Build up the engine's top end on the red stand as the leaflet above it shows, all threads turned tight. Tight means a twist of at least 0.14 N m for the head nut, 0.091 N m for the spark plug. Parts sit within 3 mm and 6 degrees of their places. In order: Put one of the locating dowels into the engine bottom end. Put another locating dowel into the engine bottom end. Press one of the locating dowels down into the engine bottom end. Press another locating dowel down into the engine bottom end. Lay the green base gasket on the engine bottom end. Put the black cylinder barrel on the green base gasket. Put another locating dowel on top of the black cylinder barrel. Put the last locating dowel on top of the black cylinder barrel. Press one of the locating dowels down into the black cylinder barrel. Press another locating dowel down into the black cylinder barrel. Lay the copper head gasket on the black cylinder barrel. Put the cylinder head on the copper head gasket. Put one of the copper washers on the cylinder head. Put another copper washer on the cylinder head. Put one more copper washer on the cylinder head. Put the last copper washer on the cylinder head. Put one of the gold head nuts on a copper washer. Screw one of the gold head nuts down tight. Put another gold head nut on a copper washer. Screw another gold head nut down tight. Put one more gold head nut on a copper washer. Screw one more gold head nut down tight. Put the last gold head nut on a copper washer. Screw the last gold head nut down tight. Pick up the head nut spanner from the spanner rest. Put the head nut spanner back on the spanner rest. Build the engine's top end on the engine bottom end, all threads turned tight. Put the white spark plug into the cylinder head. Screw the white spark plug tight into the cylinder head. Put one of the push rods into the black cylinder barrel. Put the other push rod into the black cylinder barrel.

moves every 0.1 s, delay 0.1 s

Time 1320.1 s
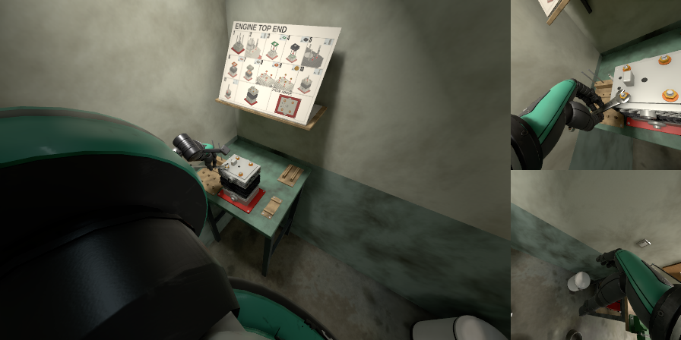C545 R644536224501600500568499573096t515488623i521606624m504606625r487607622l472604602e603553158 L454621376497600508500508400008t515466624i526444626m505443626r490457556l478458551e400575281 E543545

L501499500
hold
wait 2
L501499501500503500500
L501499503500507500500
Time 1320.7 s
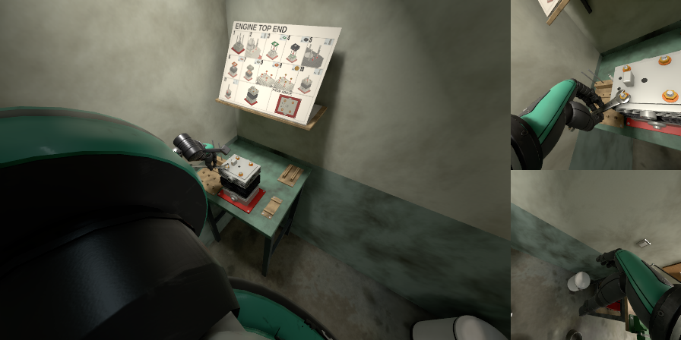C545 R644536224501600500568499573096t515488623i521606624m504606625r487607622l472604602e603553158 L454621376498600508500508400008t515466624i526444626m505443626r490457556l478458551e401575282 E543545

L501500505500509500500
L501500505500509500500
L501499505500509500500
L502499506500509500500
